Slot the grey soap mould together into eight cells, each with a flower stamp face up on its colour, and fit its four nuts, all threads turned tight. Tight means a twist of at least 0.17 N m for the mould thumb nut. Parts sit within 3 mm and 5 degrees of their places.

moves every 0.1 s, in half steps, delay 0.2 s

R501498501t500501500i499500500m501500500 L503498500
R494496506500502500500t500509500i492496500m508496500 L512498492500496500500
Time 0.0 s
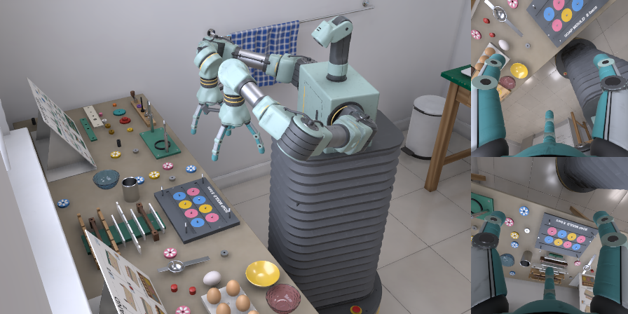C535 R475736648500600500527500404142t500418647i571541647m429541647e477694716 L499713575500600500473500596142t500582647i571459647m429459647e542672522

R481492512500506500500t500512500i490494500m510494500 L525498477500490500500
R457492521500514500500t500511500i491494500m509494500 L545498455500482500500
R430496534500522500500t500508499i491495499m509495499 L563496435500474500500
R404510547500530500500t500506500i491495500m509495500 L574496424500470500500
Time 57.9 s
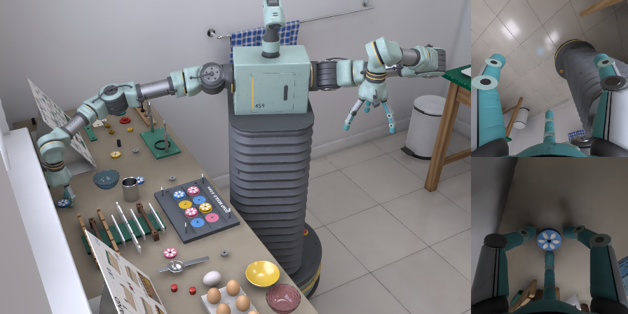C535 R340797611497600498588504547051t500466646i529517646m471517646e387720663 L606712611500600500408500461142t500582647i571459647m429459647e660678648

Ri497498500
Rt500504500i497498500
Rt500504500i497498500m503498500
Rt500504500i497498500m503498500
Rt500504501i497498501m503498501
Rt500504500i497498500m503498500
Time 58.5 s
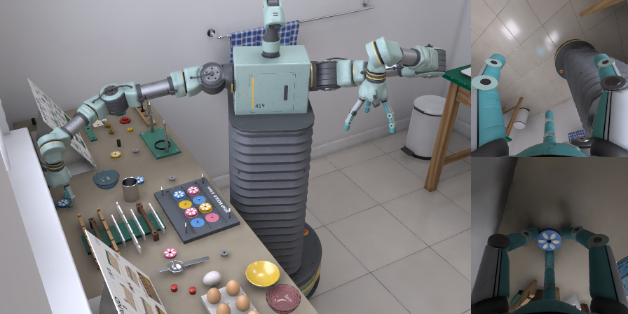C535 R340798611497600498588504547043t500471646i526515646m474515646e387720663 L606712611500600500408500461142t500582647i571459647m429459647e660678648

Rt500499500i496498500m499500500
Rt500503499i497498499m503498499
Rt500506497i493496497m507496497
Rt500510497i490494496m512493496
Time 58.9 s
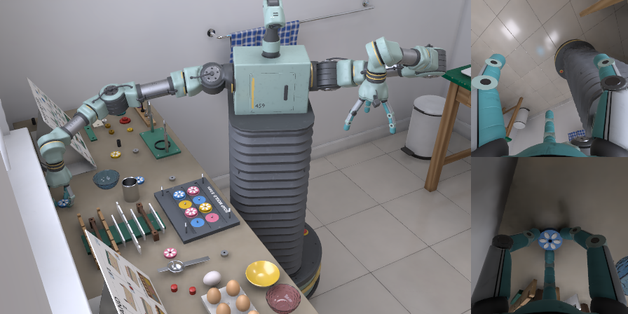C535 R340797611497600498588504547039t500474647i524514647m476514647e387720663 L606712611500600500408500461142t500582647i571459647m429459647e660678648

Rt500510497
Rt500509497m511494496
hold
Ri490494496
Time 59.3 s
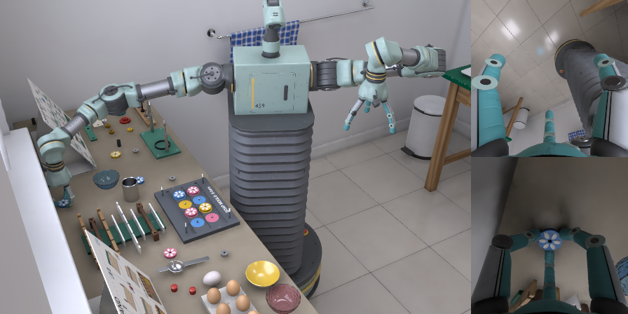C535 R340798611497600498588504547036t500475646i523514646m477514646e387720663 L606712611500600500408500461142t500582647i571459647m429459647e660678648

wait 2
R503494503
R503488503
R501468504
R503446503
R510420510500498500500
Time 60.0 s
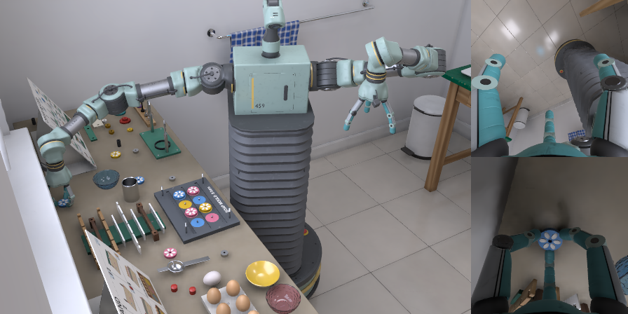C535 R340797611497600498588504547036t500475646i523514646m477514646e387719663 L606712611500600500408500461142t500582647i571459647m429459647e660678648

R521406519500492500500
R544404538500482500500
R569414556500470500500
R600432568501458499500e498418612
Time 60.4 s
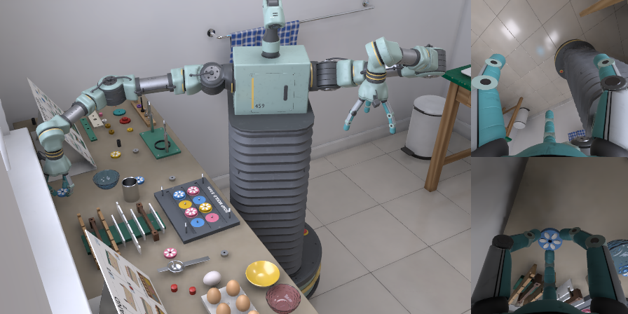C535 R342784613497600498587504550036t500475646i523514646m477514646e386713668 L606712611500600500408500461142t500582647i571459647m429459647e660678648

R626450566501448499500
R646470549502440496500
R653484528502434496500
R657494503502432496500
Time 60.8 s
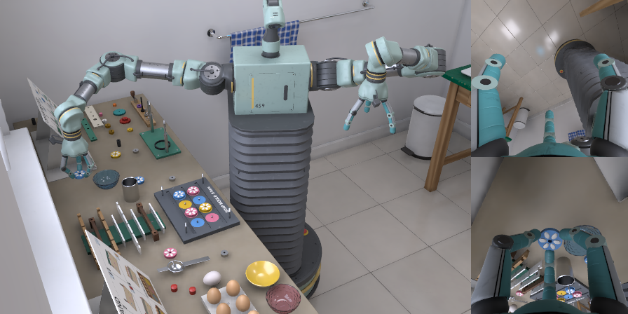C535 R360772623497600498571504570036t500475646i523514646m477514646e385698687 L606712611500600500408500461142t500582647i571459647m429459647e660678648

R655498480501430499500
R654498462501432499500
R648498450503432497500e489546433
R646498444503434497500
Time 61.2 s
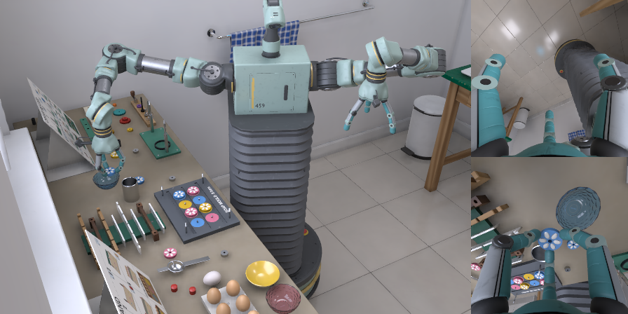C535 R387771623498600498536502593036t500475646i523514646m477514646e386693693 L606713611500600500408500461142t500582647i571459647m429459647e660678648

R642498440501436499500
R634498444500440500500
R624496451500444500500
R606496463501452499500
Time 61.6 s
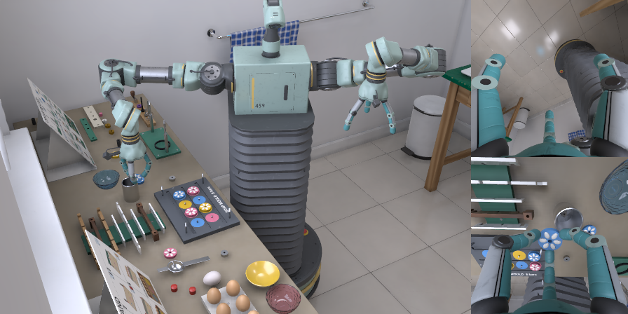C535 R413771613500600499496501600036t500475646i523514646m477514646e385702680 L606712611500600500408500461142t500582647i571459647m429459647e660678648

R586496474501460499500
R563498485500472500500
R544498491500482500500
R526498498500490500500
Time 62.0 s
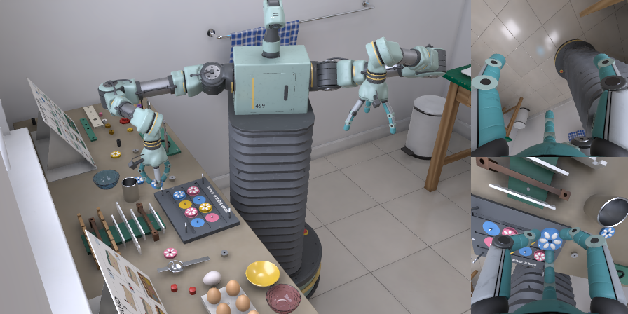C535 R431771606500600500468500595036t500475646i523514646m477514646e387715663 L606713610500600500408500461142t500582647i571459647m429459647e660678648

hold
hold
hold
hold
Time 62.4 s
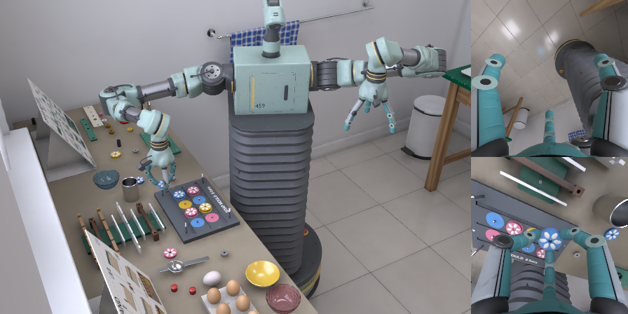C535 R435771605500600500462500592036t500475646i523514646m477514646e389718658 L606712611500600500408500461142t500582647i571459647m429459647e660678648

hold
R499500501
R497500503
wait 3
B500500499
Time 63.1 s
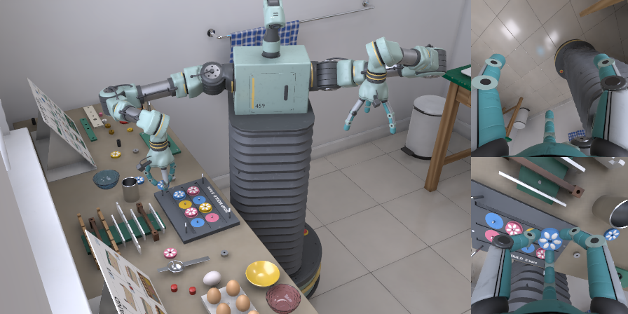C535 R435771605500600500462500592036t500475646i523514646m477514646e389718658 L606713611500600500408500461142t500582647i571459647m429459647e660678648

B501501490
Rt500508497i491493496 B502503472
B504504453
B505505440
B506505436
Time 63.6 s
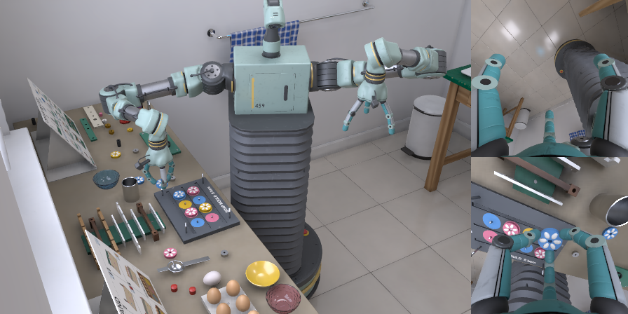C535 R433771608500600500465500594036t500475646i523513646m477514646e388718662 L604712608500600500407500464142t500582647i571459647m429459647e659678644

Rt500508497i489495496m511494496 B505505439
Rt500504499i495498499m505497499 B505504450
Rt500497503i504503504m496502504 B500500502
Rt500498503i503502504m497502504
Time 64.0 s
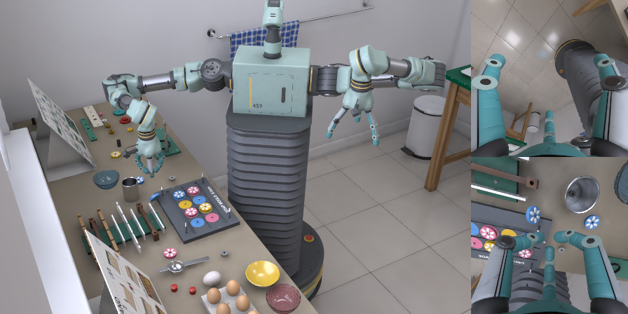C535 R421771623500600500481500598017t500483644i515508642m486508643e386718684 L590713594500600500402500480142t500582647i571459647m429459647e650678621

Rt500499503i502501504m498501504
Rt500503501i498499501m502499501
Rt500504500i497498500m504498500
Rt500505500i495498500m505497500
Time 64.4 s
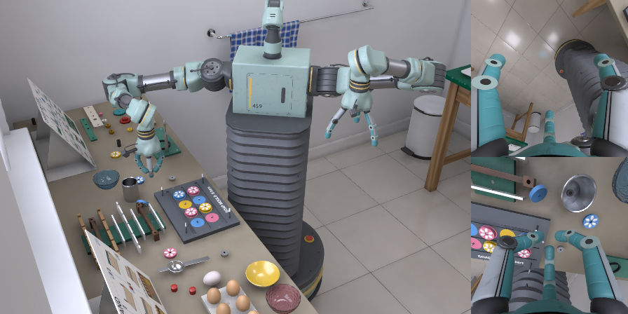C535 R422771623500600500480500598021t500481646i517509646m484509646e386718684 L591712595500600500402500480142t500582647i571459647m429459647e651678622

Rt500505500i496498500
Rt500505500i496498500m504497500
Rt500505500i496497500m505497500
Rt500505500i496497500m505497500
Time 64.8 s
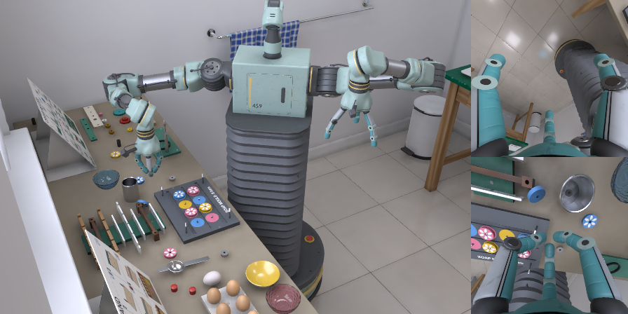C535 R421772623500600500481500598011t500487647i513507647m488507647e386718684 L590713595500600500402500480142t500582647i571459647m429459647e651678621

Rt500505500i496497500m505497500
Rt500505500i495497500m504497500
Ri495497500
Rt500505497i495497497m506496496
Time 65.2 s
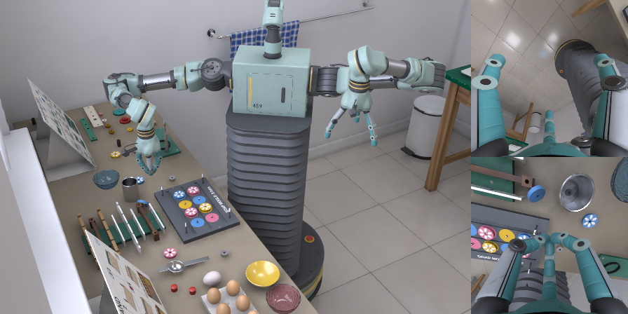C535 R421771623500600500481500598001t500492647i508505647m493504647e386718684 L590712595500600500402500480142t500582647i571459647m429459647e651678621

Rt500508496i491495495m510494494
Rt500510495i489494493m512493492
Rm512493493
R500496500499512501500t500506497i493496496m508495495
R497492494496542501500t500495499i502501498m498500498
R495490489493576501500t500482499i514508499m486508499
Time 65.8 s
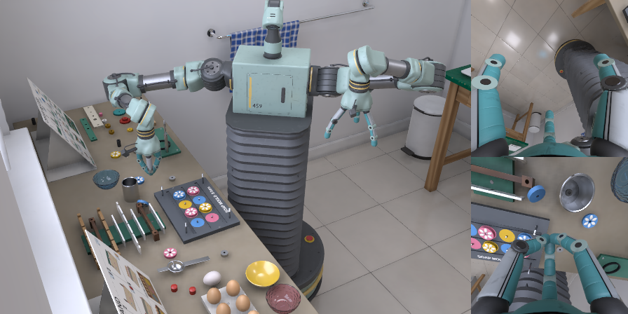C535 R421771623500600500481500598000t500494647i507504647m494504648e386718684 L590713595500600500402500480142t500582647i571459647m429459647e651678621

R493492484491604503500t500478499i519511499m480511499
R493496481493618504500t500480500i517510501
R495498480493622507500
R493498479493624507500t500496500
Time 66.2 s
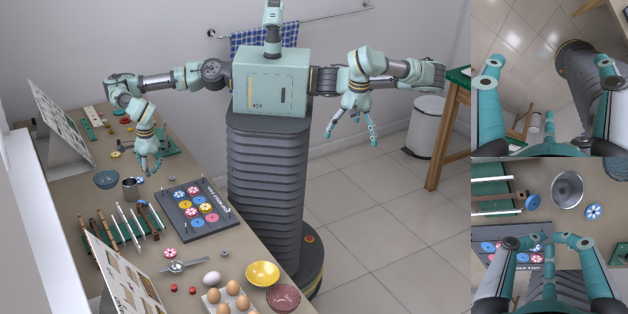C535 R420770621498600497518503598021t500480646i516509646m485509646e386719684 L590713595500600500402500480142t500582647i571459647m429459647e651678621

R493498479494624508500
R492500480495624510500e513516449
R493500479498624510500e511500445
R492502477501624510500e509480445
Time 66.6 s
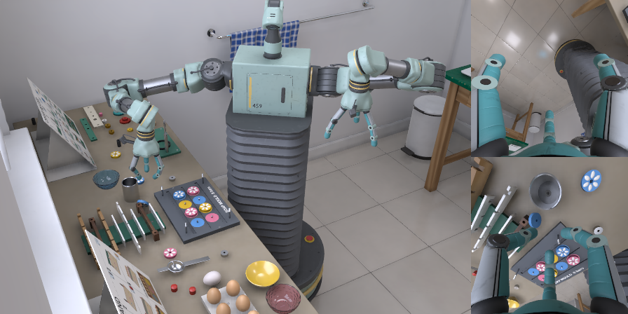C535 R419770617492600497581509559044t500470646i526515647m474515646e387723678 L590713595500600500402500480142t500582647i571459647m429459647e651678621

R492502477504624510500e509472445
R492504477504624510500e510470447
R491504479505624509500e513478449
R489506477507624507500e513486455
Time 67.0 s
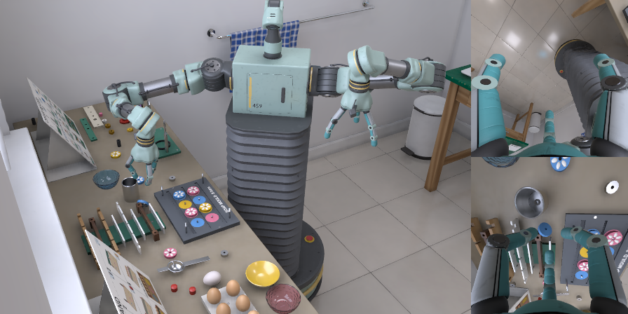C535 R417771613486599506598514487044t500470646i526515647m474515646e389721669 L590713595500600500402500480142t500582647i571459647m429459647e651678621

R489510477508624506500e514500459
R489514477510624505500
R489520480510624502500
R488528481508620500500
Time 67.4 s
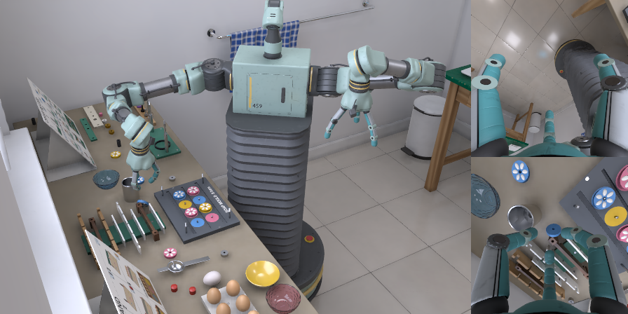C535 R415773609491598520561521424044t500470646i526515647m474515646e391718662 L591713595500600500402500480142t500582647i571459647m429459647e651678621

R489542483507606499500
R490548487506584500500
R496544493503550500500
R500532500
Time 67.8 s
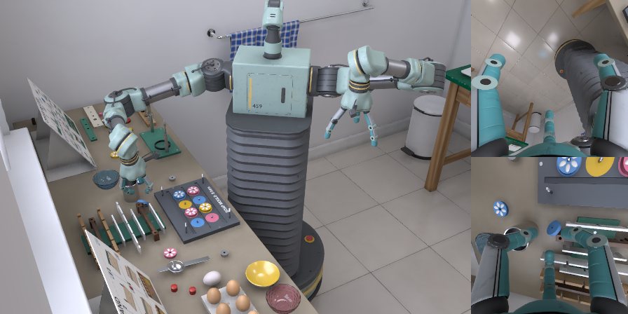C535 R414778605509596526494527404044t500470646i526515647m474515646e393724659 L590713595500600500402500480142t500582647i571459647m429459647e651678621

hold
R500504503500500500500
hold
hold
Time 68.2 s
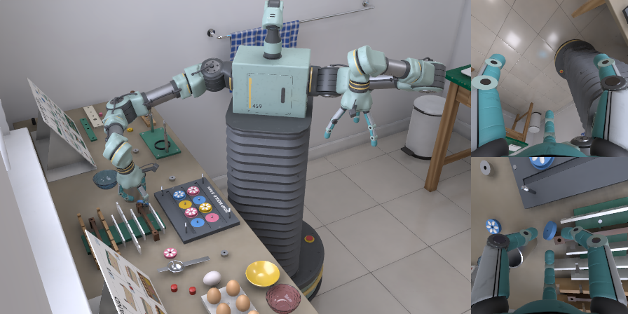C535 R413785604514596525473528408044t500470646i526515647m474515646e394730659 L590712595500600500402500480142t500582647i571459647m429459647e651678621

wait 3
R501498501
R501504501
R501508501
R501512501
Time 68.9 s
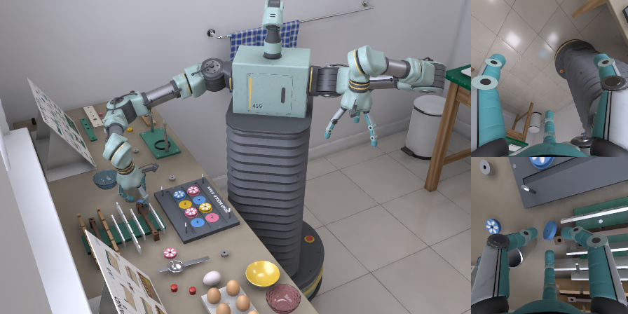C535 R413785604515596525474528408044t500470646i526515647m474515646e394730659 L590713595500600500402500480142t500582647i571459647m429459647e651678621

R501512501
R503512503
R503510503
R501510501
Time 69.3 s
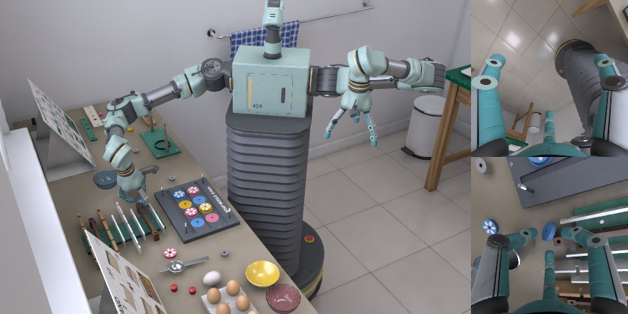C535 R413787604515596525474528408044t500470646i526515647m474515646e394731659 L590713595500600500402500480142t500582647i571459647m429459647e651678621

R501510501
R501512501
R501512501
R501512501
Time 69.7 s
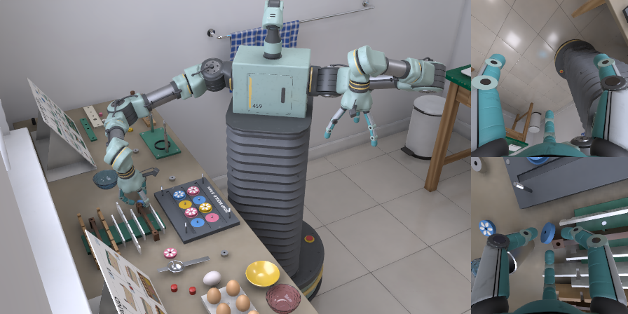C535 R413789604515596525474528408044t500470646i526515647m474515646e394732659 L590713595500600500402500480142t500582647i571459647m429459647e651678621

R501510501
R501510501
R501512501
R500512503
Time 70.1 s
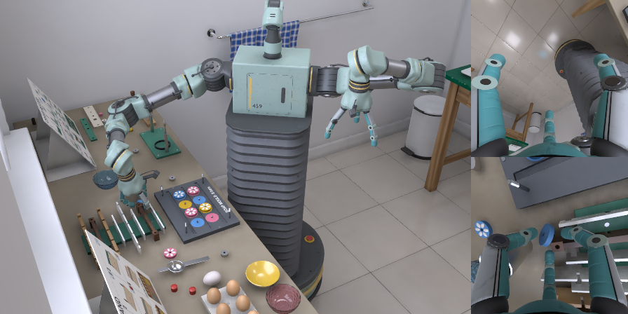C535 R413792604515596525474529408044t500470646i526515647m474515646e395733659 L590713595500600500402500480142t500582647i571459647m429459647e651678621

R500510503
hold
R501500501
hold
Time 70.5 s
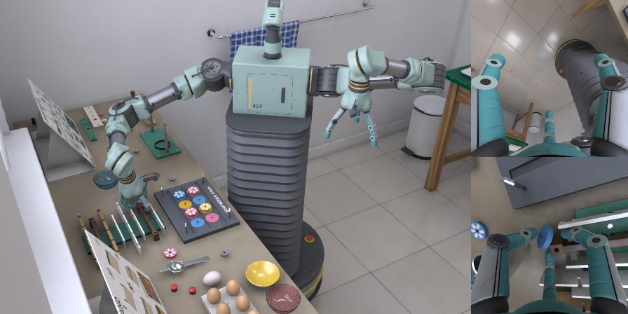C535 R413794604515596525474528408044t500470646i526515647m474515646e395735659 L590713595500600500402500480142t500582647i571459647m429459647e651678621

hold
Rt500504500i495497500m504497500
R501496504
Rt500504500
R503496506t500504500i495497500m504498500
R503496506t500504500i495497500m504498500
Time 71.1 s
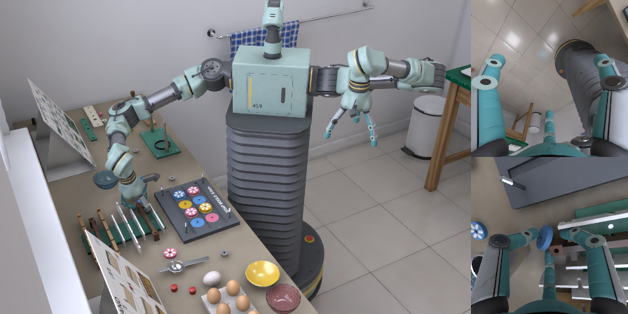C535 R413795604515596525474528408038t500472646i523513647m476514646e395735659 L590713595500600500402500480142t500582647i571459647m429459647e651678621

R503496506t500504500i495497500m504498500
Rt500504500i495497500m504498500
R501498504t500504500i495497500m504498500
R501498504t500504500i495497499m504498500
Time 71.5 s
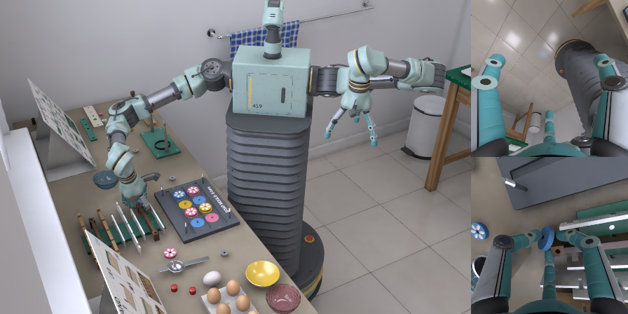C535 R414794605514596525474528408028t500477646i518510647m480511646e395735660 L590713595500600500402500480142t500582647i571459647m429459647e651678621

Rt500504500i495497499m504498500
Rt500504500i495497500m504497500
Rt500504500m504497500
Rt500499500i501500500m504497500
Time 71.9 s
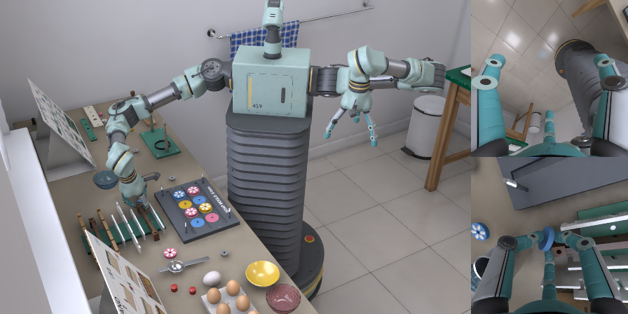C535 R414794605515596525474528408018t500482646i512507646m485509647e395735660 L590713595500600500402500480142t500582647i571459647m429459647e651678621

Rm505497500
Rt500504498i495497497m503498498
Rt500510496i489493494m507496495
Rt500515494i483490491m512493492
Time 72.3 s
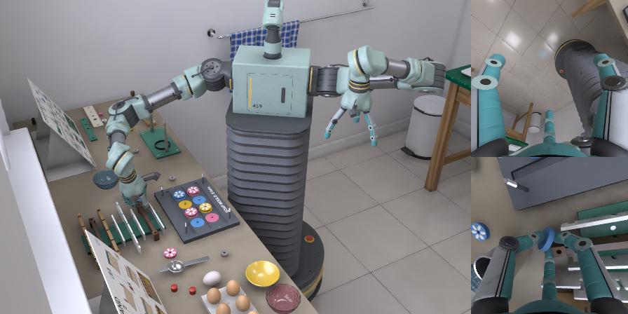C535 R414794605515596525474528408014t500481647i511507647m488507647e395735660 L590713595500600500402500480142t500582647i571459647m429459647e651678621

Rt500515493i485489490m512492492
Ri487489491m509493494
Ri490488492m506494495
Rt500513494i492488493m505495496
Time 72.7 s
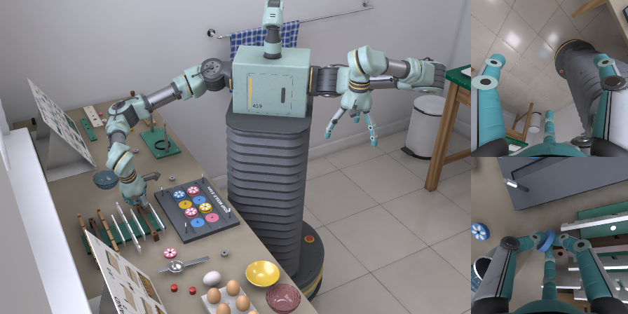C535 R414795605515596525474528408004t500484646i505506645m494504644e395735660 L590713595500600500402500480142t500582647i571459647m429459647e651678621

R500494503
R501492504
R501486504t500514493i493487493m504494497
R503480506
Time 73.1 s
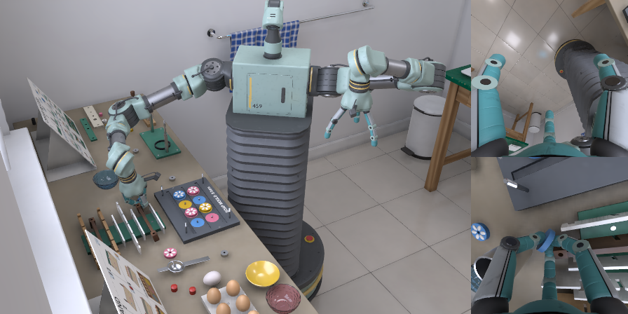C535 R414794605515596525474528408003t500484646i504505644m495504643e395735660 L591713595500600500402500480142t500582647i571459647m429459647e651678621

R501460504
R501440507499498501500i494486493m509494494
R503416511496490501500
R507402521491474503500
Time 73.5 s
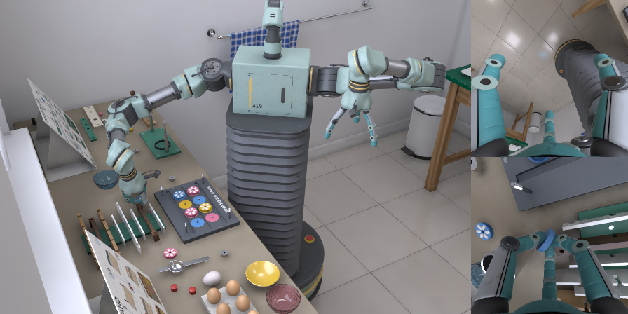C535 R414791606514596525474528408003t500484646i504505644m494504643e394733661 L590713595500600500402500480142t500582647i571459647m429459647e651678621

R513404546483444502500i488491491
R517420570472412502500
R517446591465388498500
R519466598462376492500
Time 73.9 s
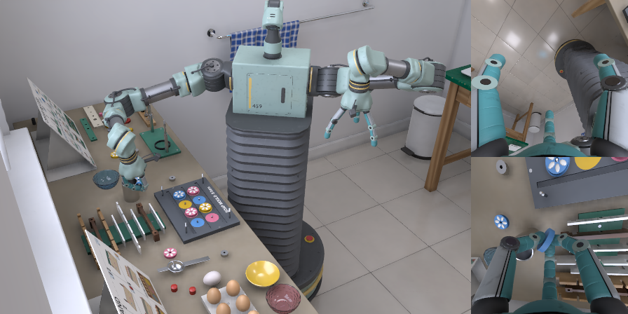C535 R415776609510597522487523404004t500484646i505505645m495504643e391724664 L590713595500600500402500480142t500582647i571459647m429459647e651678621

R519482601464374485500
R519490598467374476500
R517496594474376470500
R516498590478376465500
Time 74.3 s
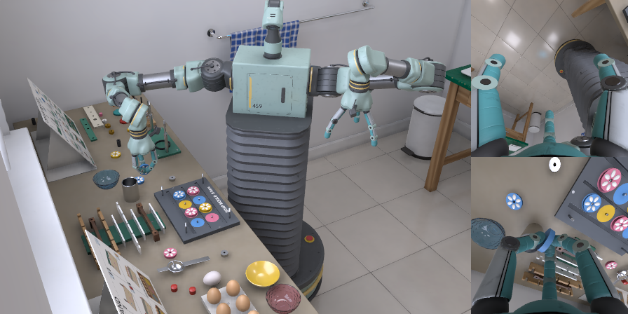C535 R417769625503600503556501417004t500484646i505506645m494504644e386715687 L590712595500600500402500480142t500582647i571459647m429459647e651678621

R516504587485380464500
R516506584491382462500
R515514582500382462500e503494511
R518522583507380461500
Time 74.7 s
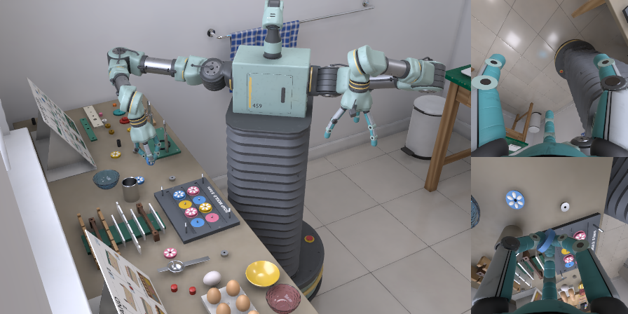C535 R421769641523597499595477479004t500484646i505506645m494504644e387701709 L590712595500600500402500480142t500582647i571459647m429459647e651678621

R518540583512380464500
R519560581518382467500
R515574565518404475500
R513580546515434483500
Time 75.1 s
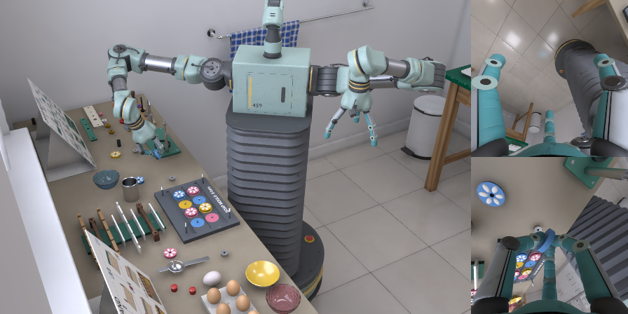C535 R424773656538589524578455544004t500484646i505506645m494504644e387701708 L590712595500600500402500480142t500582647i571459647m429459647e651678621

R508570523507466493500
R505554511503484497500
R501530504
hold
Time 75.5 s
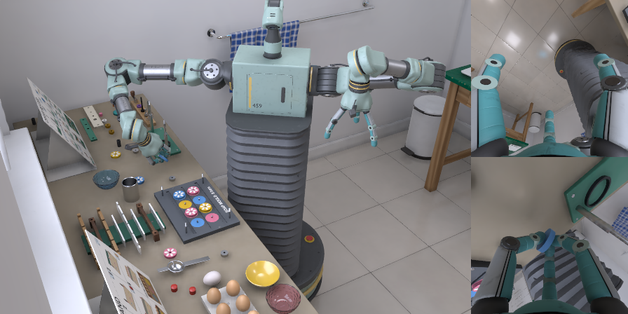C535 R426786666532581549544442568004t500484646i505506645m494504644e386711699 L590713595500600500402500480142t500582647i571459647m429459647e651678621

R500502500
hold
hold
hold
hold
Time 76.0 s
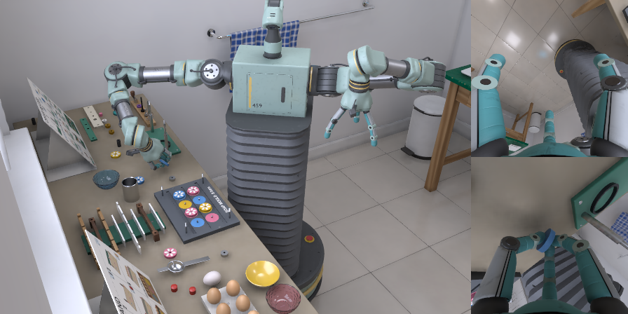C535 R426791667531581550542441569004t500484646i505506645m494504644e386713697 L590712595500600500402500480142t500582647i571459647m429459647e651678621

R501502501
R501506501
R501510501
R501510501
R501510501
R501510501
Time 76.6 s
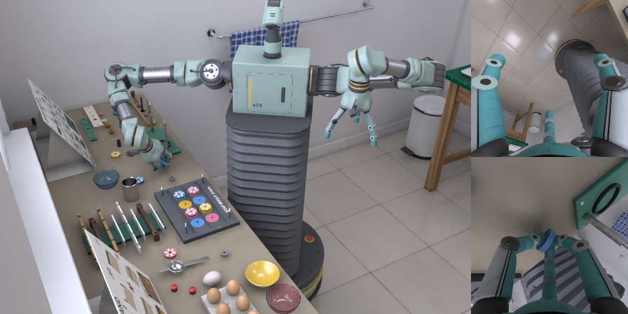C535 R426792666531581550542441569004t500484646i505506645m494504644e386714697 L590713595500600500402500480142t500582647i571459647m429459647e651678621

hold
hold
hold
Rt500513494i489491492
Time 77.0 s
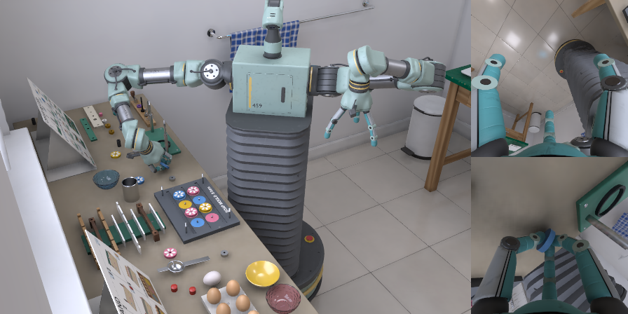C535 R426794666531581550542441569004t500484646i505506645m494504644e386715696 L590713595500600500402500480142t500582647i571459647m429459647e651678621

Rt500506497i494495496m505497497
Rt500499500i500500501m500500501
Rt500498500i501501500m499501500
Rt500498500i502501500m498501500
Rt500497499i503502499m497502499
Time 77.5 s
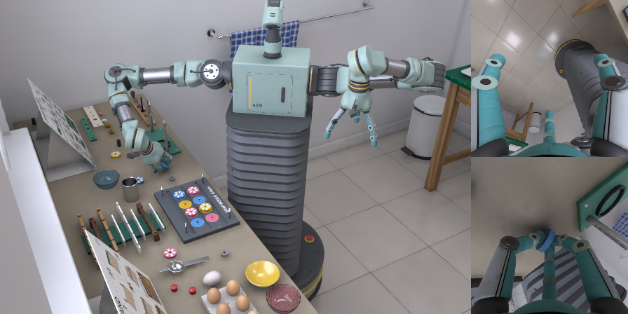C535 R426794666531581550542441569007t500482647i506506646m493504644e386715696 L590712595500600500402500480142t500582647i571459647m429459647e651678621

Rt500492500i512506500m490505501
Rt500483500i520509501m482510502
Rt500482500i522510501m479512502
Rt500487500
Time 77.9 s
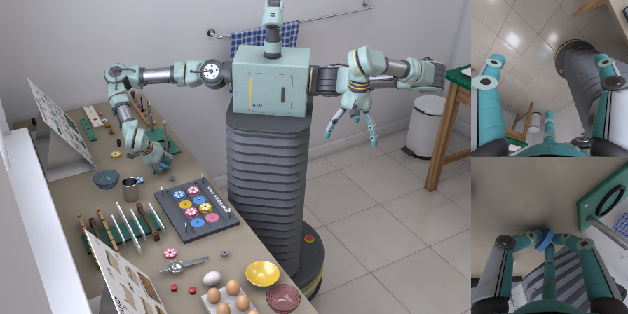C535 R426794666531581550542441569019t500477646i512510645m488507644e386715696 L590713595500600500402500480142t500582647i571459647m429459647e651678621

R501498501t500488501m490506501
Rt500489502i504502501
Rt500488502
R500500500t500487502i501500500
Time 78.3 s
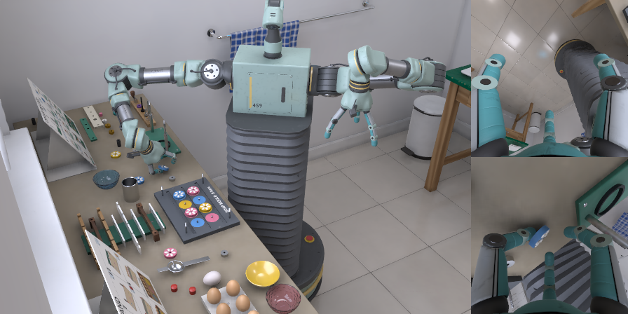C535 R426793667531581550542441569053t500467645i530518646m469518646e386715696 L591713595500600500402500480142t500582647i571459647m429459647e651678621

R499500499t500486502
R499498499t500486502
R497496497t500486502i501500500
R496494496t500486502
R494492494t500486502
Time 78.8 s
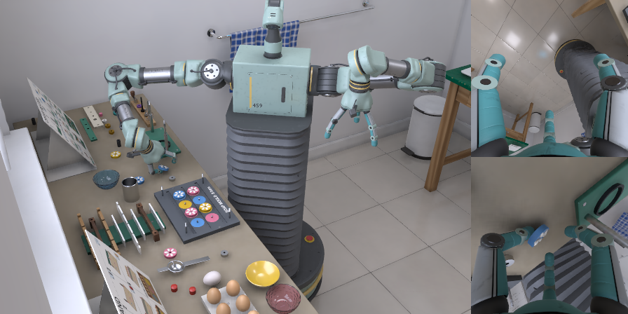C535 R426793667531581550542441569057t500464645i531518646m468518647e386715697 L591713595500600500402500480142t500582647i571459647m429459647e651678621

R493490490
R490490487
R489490483t500493501
R489488483t500497501
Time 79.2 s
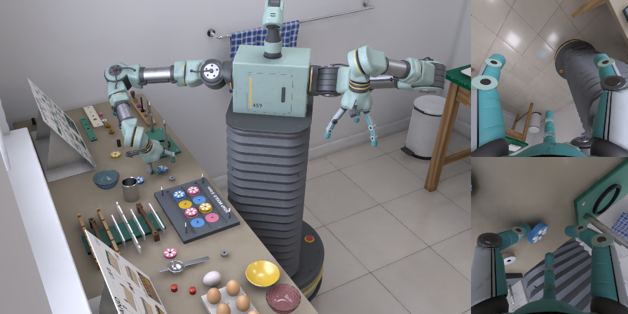C535 R426791666531581550542441569062t500456647i532518647m468518647e386714696 L591713595500600500402500480142t500582647i571459647m429459647e651678621

R489486480t500500501
R489484483t500506500
R491486484t500511499
R495486489
